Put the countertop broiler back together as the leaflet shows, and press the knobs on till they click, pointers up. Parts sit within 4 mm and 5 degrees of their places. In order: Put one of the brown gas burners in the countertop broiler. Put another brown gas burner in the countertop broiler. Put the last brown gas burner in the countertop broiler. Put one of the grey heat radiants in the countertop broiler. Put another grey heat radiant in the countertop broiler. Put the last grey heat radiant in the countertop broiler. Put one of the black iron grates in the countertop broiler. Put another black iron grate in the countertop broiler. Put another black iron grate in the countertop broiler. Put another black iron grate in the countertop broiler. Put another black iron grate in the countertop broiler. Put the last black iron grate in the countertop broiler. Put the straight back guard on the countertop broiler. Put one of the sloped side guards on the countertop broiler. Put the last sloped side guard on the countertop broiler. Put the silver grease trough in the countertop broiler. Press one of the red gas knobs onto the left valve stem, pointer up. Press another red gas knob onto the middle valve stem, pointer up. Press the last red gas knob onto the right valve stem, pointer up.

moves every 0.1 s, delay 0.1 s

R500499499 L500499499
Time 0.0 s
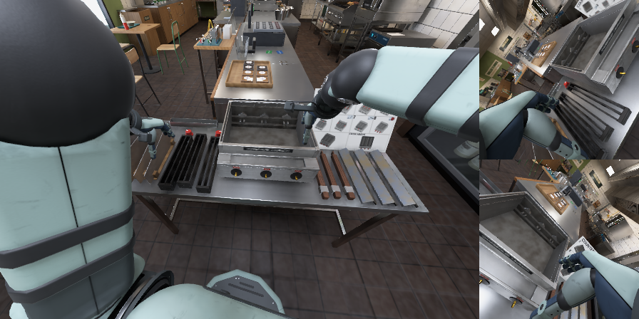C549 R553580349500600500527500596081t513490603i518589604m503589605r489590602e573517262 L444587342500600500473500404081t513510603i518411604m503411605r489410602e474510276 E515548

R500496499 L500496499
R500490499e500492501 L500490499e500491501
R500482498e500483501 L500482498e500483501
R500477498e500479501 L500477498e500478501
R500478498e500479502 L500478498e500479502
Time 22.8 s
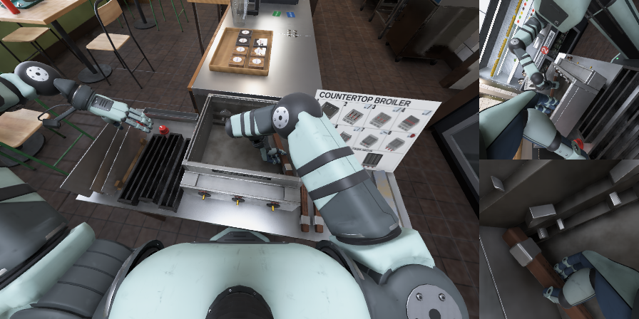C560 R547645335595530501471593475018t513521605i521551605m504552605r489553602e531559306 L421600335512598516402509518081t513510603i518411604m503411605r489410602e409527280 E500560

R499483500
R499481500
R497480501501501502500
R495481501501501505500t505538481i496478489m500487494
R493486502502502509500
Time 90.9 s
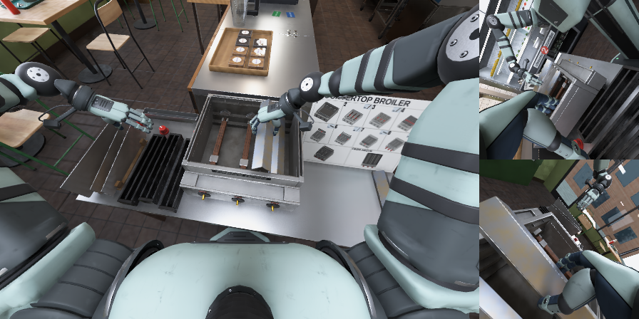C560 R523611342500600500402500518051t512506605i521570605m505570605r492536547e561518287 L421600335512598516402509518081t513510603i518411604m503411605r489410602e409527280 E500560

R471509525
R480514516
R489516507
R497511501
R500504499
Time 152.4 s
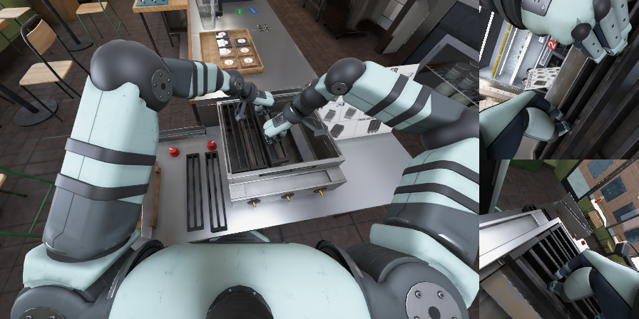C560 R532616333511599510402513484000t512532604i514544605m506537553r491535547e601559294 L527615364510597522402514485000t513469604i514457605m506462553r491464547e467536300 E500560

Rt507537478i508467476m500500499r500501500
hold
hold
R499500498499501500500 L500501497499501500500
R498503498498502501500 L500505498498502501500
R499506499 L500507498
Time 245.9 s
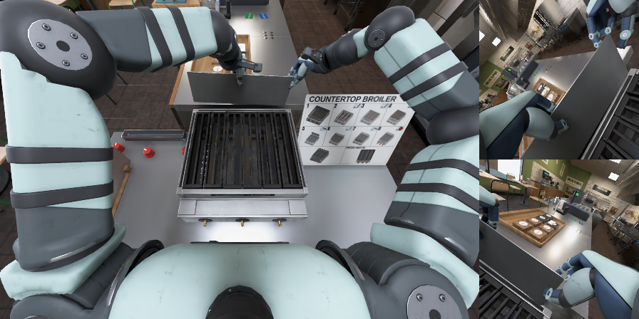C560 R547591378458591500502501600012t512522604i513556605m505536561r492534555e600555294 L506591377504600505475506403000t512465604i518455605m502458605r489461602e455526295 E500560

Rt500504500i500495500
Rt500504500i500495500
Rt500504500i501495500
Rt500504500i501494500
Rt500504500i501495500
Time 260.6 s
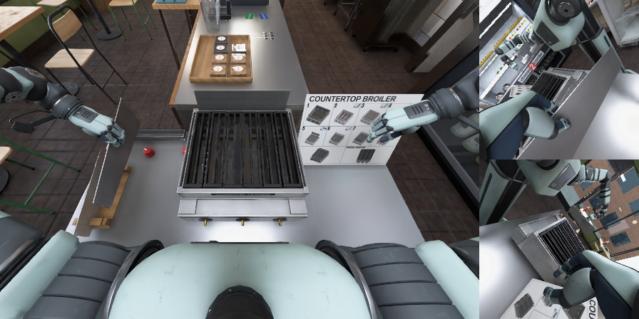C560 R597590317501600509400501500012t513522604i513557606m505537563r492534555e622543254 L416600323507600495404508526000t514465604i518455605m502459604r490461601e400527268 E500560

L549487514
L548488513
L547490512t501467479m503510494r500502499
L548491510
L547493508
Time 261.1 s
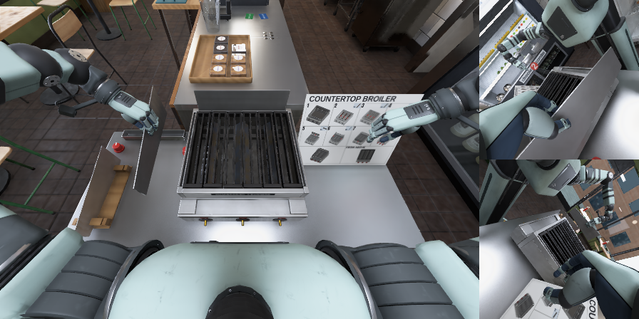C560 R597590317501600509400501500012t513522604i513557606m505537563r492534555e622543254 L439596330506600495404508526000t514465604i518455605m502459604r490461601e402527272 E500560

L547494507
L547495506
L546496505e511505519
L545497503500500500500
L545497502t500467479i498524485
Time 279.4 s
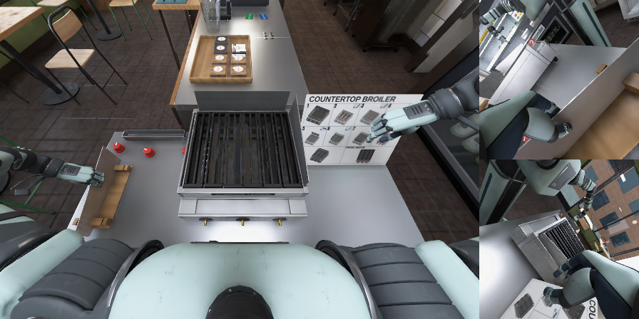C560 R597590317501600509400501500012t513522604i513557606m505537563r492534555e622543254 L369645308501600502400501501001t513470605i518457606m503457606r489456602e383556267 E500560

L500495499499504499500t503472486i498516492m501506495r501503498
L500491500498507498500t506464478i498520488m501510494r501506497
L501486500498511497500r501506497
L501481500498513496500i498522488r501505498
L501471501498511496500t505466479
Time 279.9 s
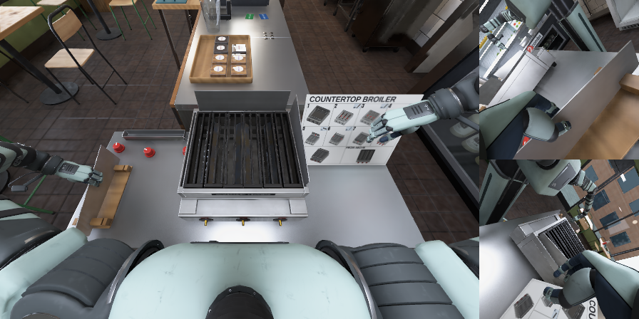C560 R597590317501600509400501500012t513522604i513557606m505537563r492534555e622543254 L369643307504600499401504511000t513467603i517458605m503458604r489459602e385556271 E500560

L501463503499508498500i498524487e505487504
L502454505500505499500t504467479e506479499
L504449505
L507445509500500500500
L513448510
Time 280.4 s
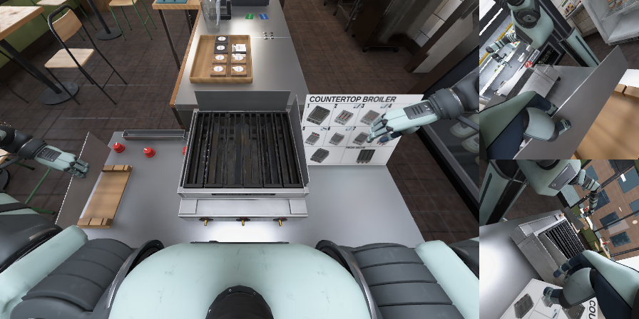C560 R597590317501600509400501500012t513522604i513557606m505537563r492534555e623543254 L370624310508600497403508524000t514466603i517457606m503459604r490461601e389547272 E500560

L526457512
L538469513
L547479514
L551484514
L551487514
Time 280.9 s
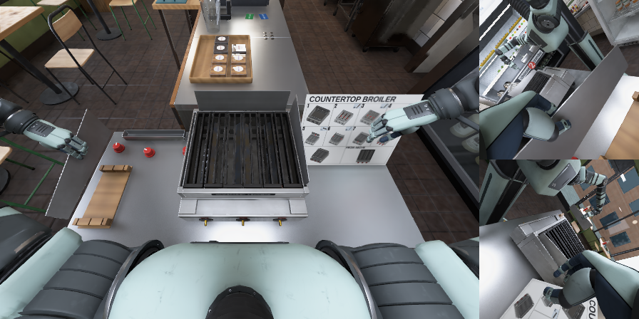C560 R597590317501600509400501500012t513522604i513557606m505537563r492534555e622543254 L384605316507600496403508524000t514466603i517457606m503459604r490461601e395533269 E500560

L551488514
L550488513
L551487514
L550487514t503467480i497525486m501508496r500502499
L551487514
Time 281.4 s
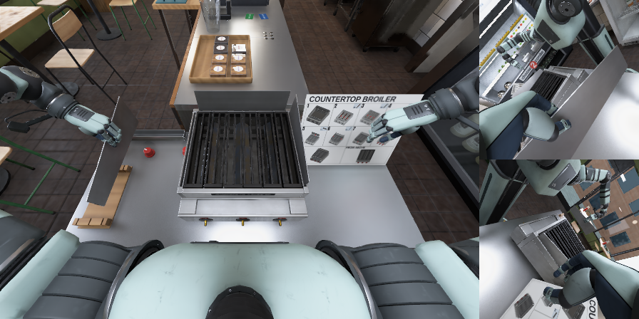C560 R597590317501600509400501500012t513522604i513557606m505537563r492534555e622543254 L411600324507600496403508524000t514466603i517457606m503459604r490461601e399527268 E500560

L549488514
L548489514500500500500
L547491515
L547493516e508507520
L544496516
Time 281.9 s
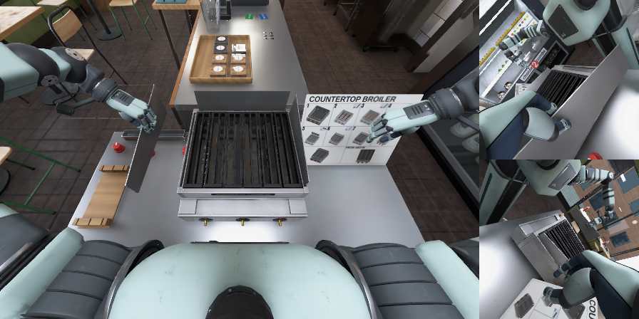C560 R597590317501600509400501500012t513522604i513557606m505537563r492534555e622543254 L437595331506600495403507524000t514466603i518457606m503459605r490460601e403527273 E500560

L540497516
L533498513
L524499510
L514499506
L506498502t502467479r501503498
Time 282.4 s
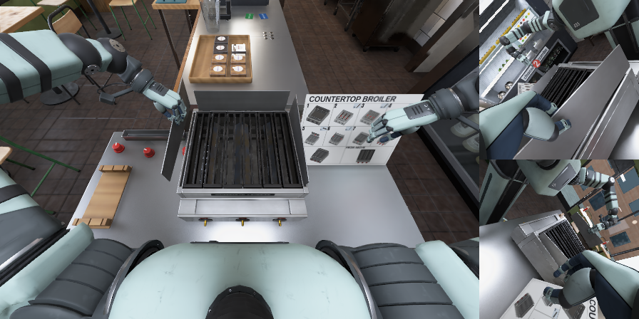C560 R597590316501600509400501500012t513522604i513557606m505537563r492534555e622543254 L457595339506600495403507524000t514466603i518457606m503459605r490460601e408529283 E500560

hold
hold
hold
hold
hold
hold
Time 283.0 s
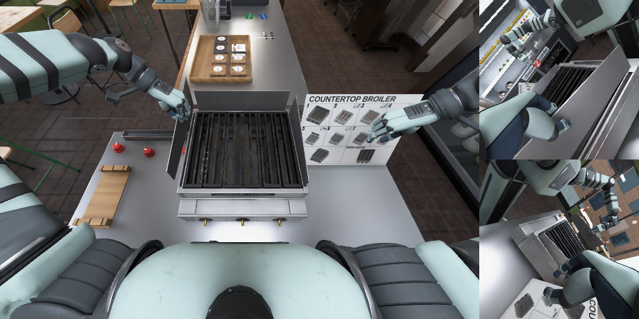C560 R597590316500600509400500500012t513522604i513557606m505537563r492534555e622543254 L458595340506600495403507524000t514466603i518457606m503459605r490460601e409530284 E500560

L499498498
hold
Lt501468480i497525485r500502499
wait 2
L499501498500499499500
L498504498501498498500
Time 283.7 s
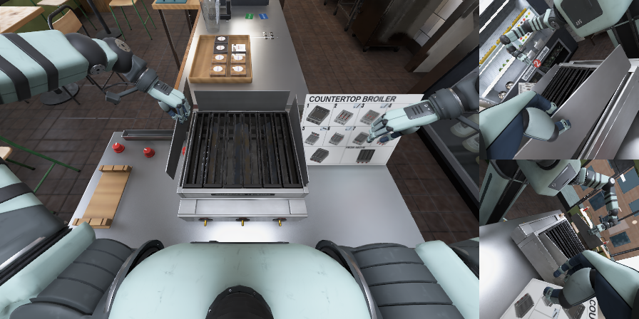C560 R597590317501600509400500500012t513522604i513557606m505537563r492534555e622543254 L458595340506600495403507524000t514466603i518457606m503459605r490460601e409530284 E500560

L498506498501498498500
L498506498501498498500
L499505498500499498500
L499504498500499498500
L499502498501499498500
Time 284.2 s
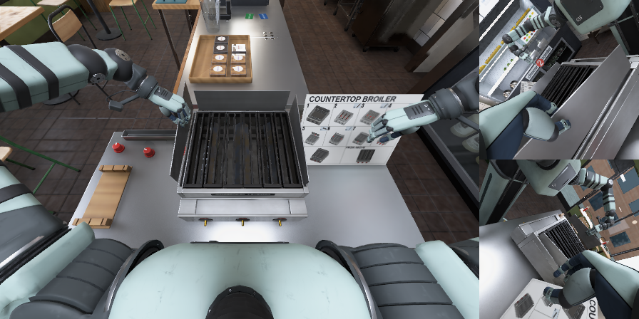C560 R597590317501600509400501500012t513522604i513557606m505537563r492534555e622543254 L458599339510599496403511521000t514466603i518457606m503459605r490460601e406532283 E500560

L499501498
hold
hold
hold
L500499500500500499500
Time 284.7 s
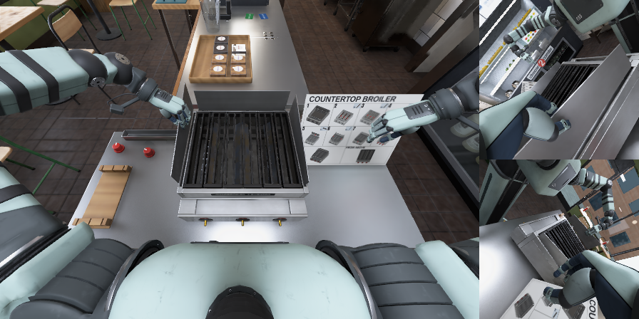C560 R597590317501600509400500500012t513522604i513557606m505537563r492534555e622543254 L458601339512599497403512520000t514466603i518457606m503459605r490460601e405533283 E500560

L500501501500500498500
L499504500
L499506499
L499506498500500499500
L500506498499500499500
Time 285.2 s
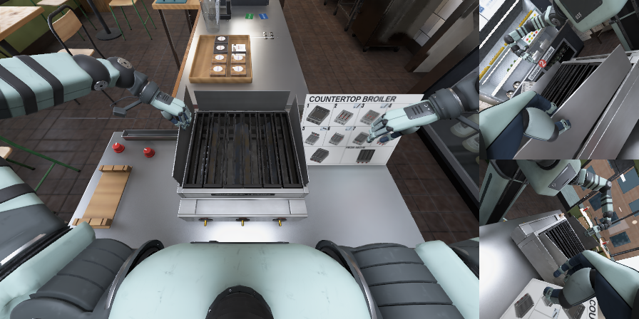C560 R597590317501600509400501500012t513522604i513557606m505537563r492534555e622543254 L458604340514599497403514520000t514466603i518457606m503459605r490460601e405535284 E500560

L500506498
L499506498498500500500
L499508499
L499510500t500468480i497526485
L499511501
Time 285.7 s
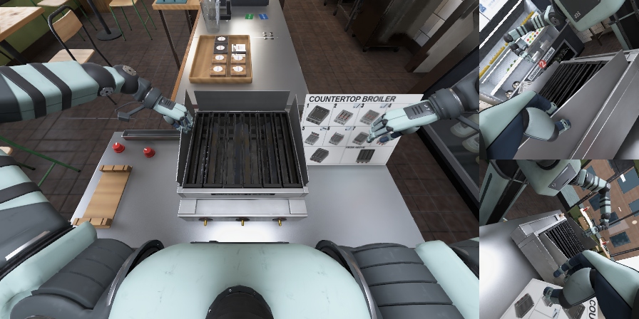C560 R597590317500600509400500500012t513522604i513557606m505537563r492534555e622543254 L458608339515599494403515520000t514466603i518457606m503459605r490460601e404537286 E500560

L499513501499499501500
L498513501
L498512502t504468480i497525487m501510494r501504498
hold
hold
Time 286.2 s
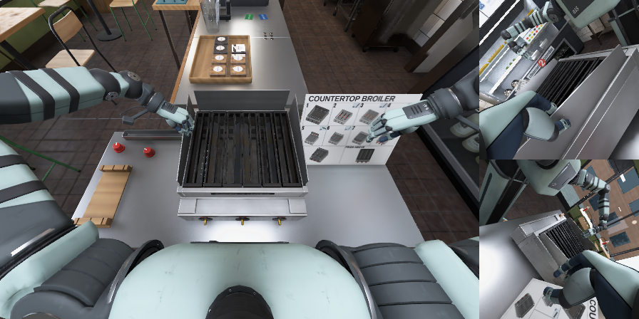C560 R597591317500600509400500500012t513522604i513557606m505537563r492534555e622543254 L458612340514599493403515520000t515465603i518456606m504458605r490460601e405539288 E500560

L499500498t502475487i498519491m500508496r500503499
L499501498t500491497i499507498m500503499r500501500
Lt500500499i500499500m500499500r500499500
Lt500500499
Lt500500499i500499500m500499499r500498500
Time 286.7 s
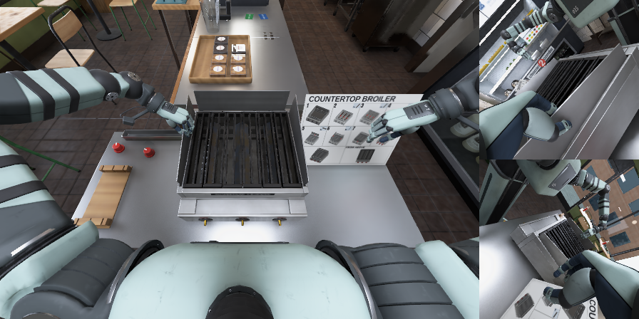C560 R597590317500600509400500500012t513522604i513557606m505537563r492534555e622543254 L458612340514599494403515520000t515468603i518456606m504457605r490459602e405539288 E500560

Li500498501m500498500
Lt500501499i500495500m500496500r500496500
Lt499506501i500492499m500492501r500492500
Lt498511501i500485498m500489500r500488500
Li500489499m499491500r500491500
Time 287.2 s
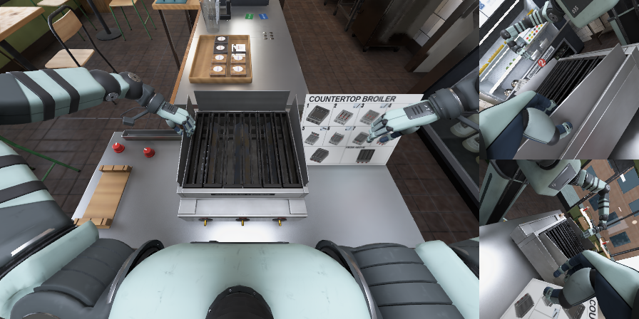C560 R597590317500600509400500500012t513522604i513557606m505537563r492534555e622543254 L458613340514599494403515519009t515472603i518450605m504451605r490453602e405539288 E500560

Lt499505501i500495500m499494500r500493501
Lt499501501
hold
R497499500500501500500 L500497499i500501500r500499500
R488499504500505501500 L500487499
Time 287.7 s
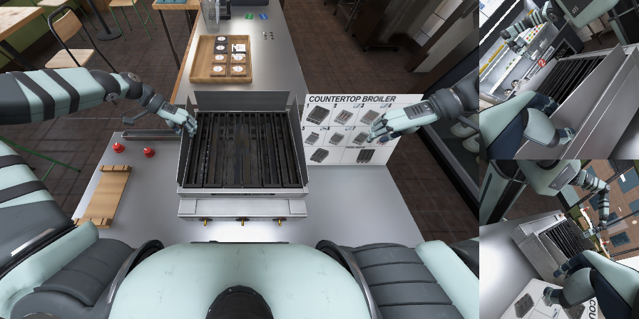C560 R597590317500600509400500500012t513522604i513557606m505537563r492534555e622543254 L458612340514599494403515519023t513479605i518443605m503443605r490444602e405539288 E500560

R477499509500510501500 L499475499
R465499514500514502500 L498463500500498500500
R457498517501518502500 L497458501500495499500
R454498519501519503500 L494468504500489500500
R454498519501519503500 L490484507500484500500
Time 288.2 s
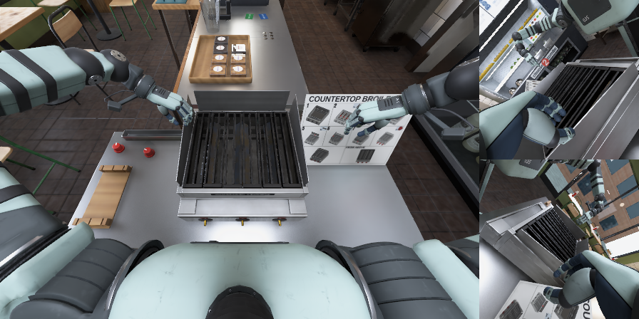C560 R581590324501600509403498523012t513522604i513557606m505537563r492534555e624548254 L457597341515599495402515515023t513479605i518443605m503443605r490443602e404534283 E500560

R453499520501520503500 L488496509500481500500
R453499520501520503500 L488501509500481500500
R453499520501520503500 L489502508500481501500e489505491
R454499519501519503500 L490502508500481501500
R454499519501519502500 L490502507500481501500
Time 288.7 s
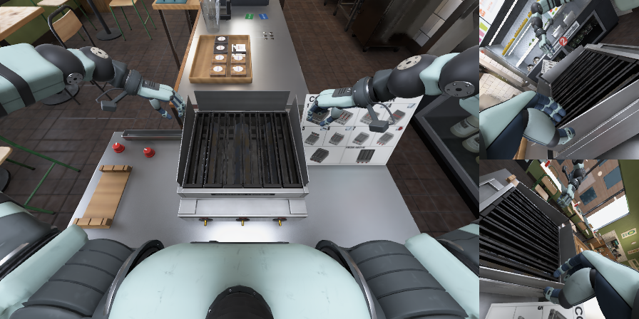C560 R557590335500600509417494556012t513522604i513557606m505537563r492534555e620544261 L452595346514599499403514481023t513479605i518443605m503443605r490443602e399535277 E500560

R454499520501520502500e471478532 L490502508501481500500
R453499520501520503500 L489502508501481500500
R454499520501519503500 L489503508500482501500
R454499520501519502500 L490502508500481501500
R455499520501520502500 L491502508500481501500
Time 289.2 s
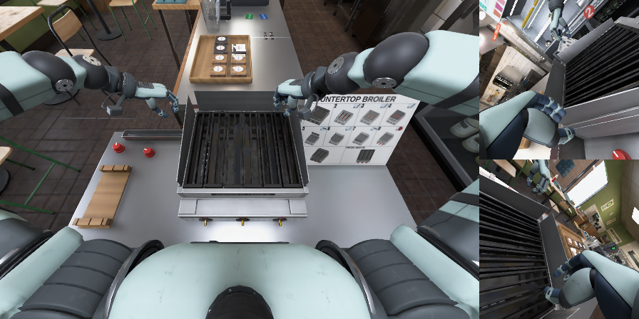C560 R533590346499599511442491581012t513522604i513557606m505537563r492534555e604532277 L446597351513599505415513449023t513479605i518443605m503443605r490443602e395536273 E500560

R456499519501520503500 L490502508500481500500
R456499520501519503500 L490501508500481500500
R455499520501519502500e438495523 L491501508501481501500
R455499520501519502500e435500520 L492502508501481501500
R456499519501519502500e433504515 L492502508500481501500
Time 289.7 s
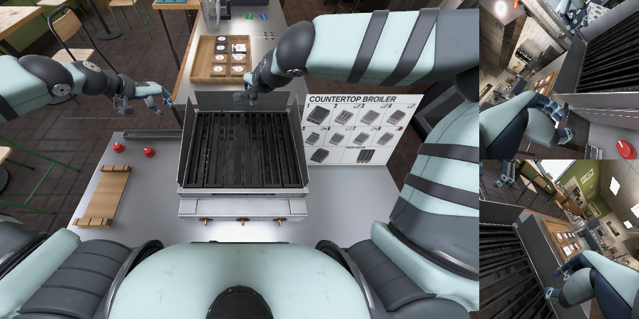C560 R509590357500599512474489596012t513522604i513557606m505537563r492534555e574524291 L441598356510599509438513423023t513479605i518443605m503443605r490443602e394536270 E500560

R459499518501518502500 L491501509500482501500
R468499514501515502500 L492501508500482501500
R478499510501511502500 L492501508500481501500
R490498504 L492501508500481501500
R498499500500501500500 L493501508501481501500
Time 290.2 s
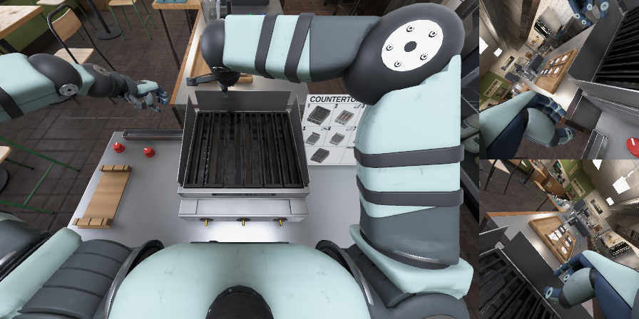C560 R492590365500599512500488599012t513522604i513557606m505537563r492534555e545527295 L436599361505599511468512406023t513479605i518443605m503443605r490443602e396534271 E500560

L493502508501482501500
R502500499500500500500 L492502508500483501500
L492501506500486501500
L495500504500490500500
R501499498 L499499501500495500500
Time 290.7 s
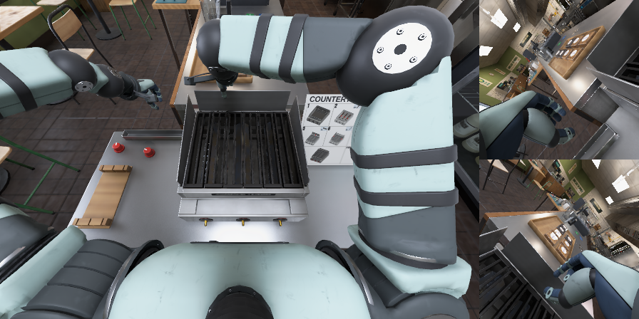C560 R491590366500599512500488599012t513522604i513557606m505537563r492534555e543527295 L431601366501599512498512401023t513479605i518443605m503443605r490443602e402531276 E500560

L500499499
hold
L501499499
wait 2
R502499499 L502499499
L503499499
R502499499
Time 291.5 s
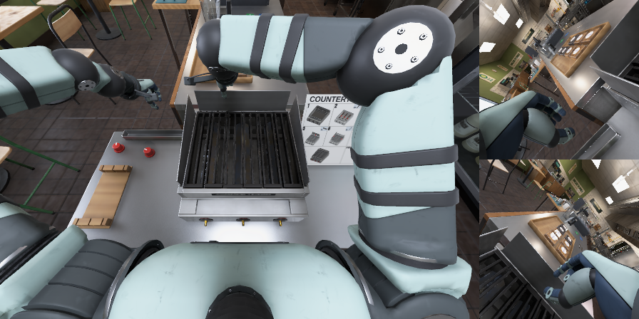C560 R491590366500599512500488599012t513522604i513557606m505537563r492534555e543527295 L431601366500599512499512401023t513479605i518443605m503443605r490443602e402530276 E500560

hold
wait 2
Lt500501500i500498501
Lt500508501i501490502m500494501r500504498
Lt500520501i501480502m501483502r501518485
Lt500527499i502473499m502474501r502522470
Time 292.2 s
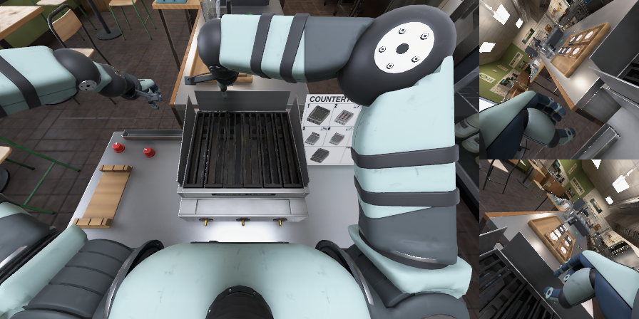C560 R491589366500599512500488599012t513522604i513557606m505537563r492534555e543527295 L432601366500599512499512401027t513481605i518439606m503442606r490444602e402530276 E500560

Lt500524498m502475499r502516460
Li501489497m501484498r501506472
hold
Lr500500495
Lr500499497
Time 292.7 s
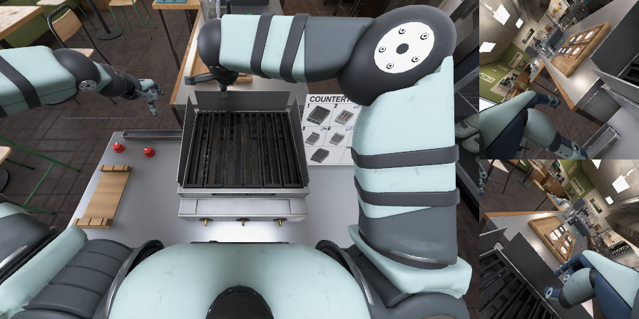C560 R491589366500599512500488599012t513522604i513557606m505537563r492534555e543527295 L432601366500599512499512401081t513510603i520414605m505411606r492467559e402530276 E500560

B500503500
B499511500
B499522500
B498532500
B498541500
